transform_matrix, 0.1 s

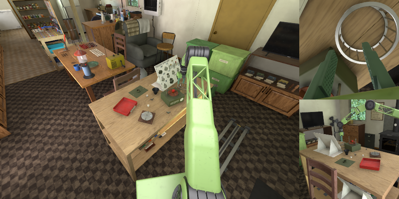R 1064 -310 109, 1 0 -100, 4 -100 0, 46. Base. Head -8 43. Camera 21 183 892, 72 -10 -68, -14 -99 0
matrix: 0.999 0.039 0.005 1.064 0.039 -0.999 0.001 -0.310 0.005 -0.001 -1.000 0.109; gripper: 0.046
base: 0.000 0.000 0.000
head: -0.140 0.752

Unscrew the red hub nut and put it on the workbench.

matrix: 0.960 -0.280 -0.003 1.060 -0.280 -0.960 0.002 -0.280 -0.003 -0.001 -1.000 0.123; gripper: 0.036
head: -0.142 0.751
